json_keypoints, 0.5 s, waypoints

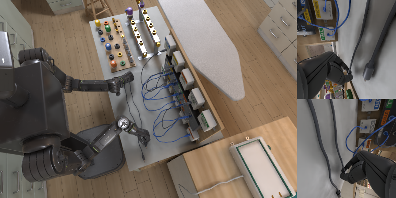R 421 -183 20, -4 -74 -67, 100 -5 0, 2, tips 13 28 104, 13 48 106, 6 37 60, -8 34 53, -18 33 48. L 448 286 22, 5 74 -67, -100 7 0, 2, tips 13 -28 104, 14 -48 105, 6 -37 62, -8 -34 54, -18 -33 49. Base. Camera 381 -347 1046, 13 38 -92, 95 -31 0
{"right": {"points": [425.7, -94.1, 100.0, 409.9, -182.6, 19.7, 431.4, -183.7, 19.6], "thumb": [12.9, 28.4, 104.4], "index": [13.2, 48.3, 105.6], "middle": [5.5, 36.8, 60.2], "ring": [-8.2, 33.9, 53.2], "little": [-18.1, 33.2, 48.2]}, "left": {"points": [441.1, 196.4, 102.4, 436.5, 286.4, 22.3, 458.6, 284.7, 22.3], "thumb": [12.7, -27.6, 104.3], "index": [13.5, -48.0, 105.2], "middle": [5.6, -36.6, 61.5], "ring": [-8.3, -34.1, 54.4], "little": [-18.1, -33.1, 49.2]}, "base": [0.0, 0.0, 0.000]}

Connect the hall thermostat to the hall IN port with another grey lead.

{"right": {"points": [404.3, -93.7, 162.8, 418.2, -182.4, 82.6, 437.7, -177.0, 82.5], "thumb": [13.9, 40.2, 100.3], "index": [14.8, 36.8, 101.9], "middle": [5.5, 36.8, 55.7], "ring": [-8.1, 34.0, 49.6], "little": [-17.5, 33.3, 45.2]}, "left": {"points": [396.2, 161.6, 164.9, 419.0, 249.0, 85.3, 437.7, 241.8, 85.2], "thumb": [13.9, -40.0, 101.0], "index": [15.3, -37.8, 101.8], "middle": [5.6, -36.7, 55.7], "ring": [-8.3, -34.1, 51.2], "little": [-17.4, -33.1, 45.3]}, "base": [0.3, -0.2, 0.000]}
